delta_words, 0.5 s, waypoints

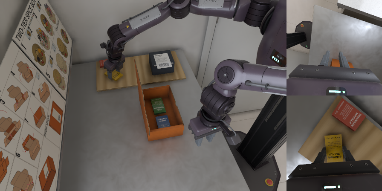R -199 762 832, -20 97 16, 62 0 79, 53. L 169 621 339, 0 100 0, -94 0 -34, 30. Base. Camera 1653, -4 75 66, 100 5 0

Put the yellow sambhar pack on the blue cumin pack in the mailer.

R right 31 up 90 away 2 cw 3 close 6 L right 0 B500500500
